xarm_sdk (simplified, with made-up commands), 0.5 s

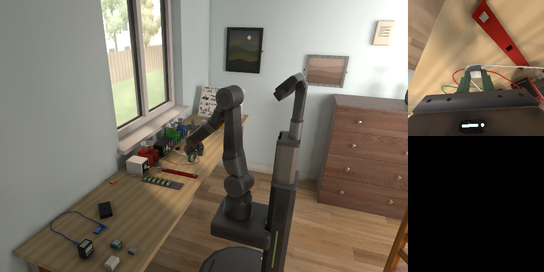R 417 -224 70, 30 -26 -92, 68 73 1, 25. Base. Camera -172 1145 870, 32 -86 -40, -94 -35 1
arm.set_servo_cartesian([417.4, -223.5, 70.2, 179.1, 23.2, 136.8])
arm.set_gripper_position(197)
base.move(0.0, 0.0, 0.0)

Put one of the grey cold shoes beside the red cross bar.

arm.set_servo_cartesian([413.0, -222.2, 72.6, 178.1, 24.3, 129.2])
arm.set_gripper_position(176)
base.move(-0.8, 0.3, 0.0)
